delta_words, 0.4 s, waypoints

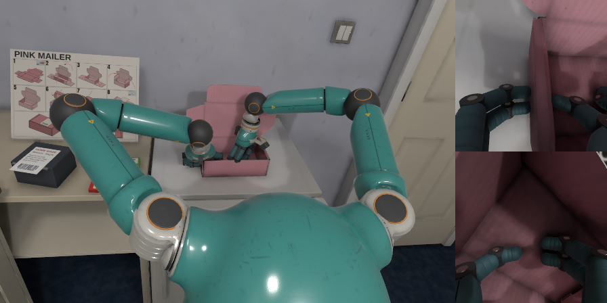R 110 624 869, -9 100 1, -58 -4 -81, 22, tips 0 -20 129, 12 19 130, -12 19 130. L -25 607 833, 2 82 57, 99 -9 10, 24, tips 0 34 132, 12 -8 131, -12 -7 131. Base. Camera 627, 6 55 83, 99 -11 0

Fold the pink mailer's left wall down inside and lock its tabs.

R down 8 away 1 tipaway 0 open 10t500493505i500506504m500500500 L down 1 away 1 tipaway 0 close 24t500479491i500519492m500518492 B500500500
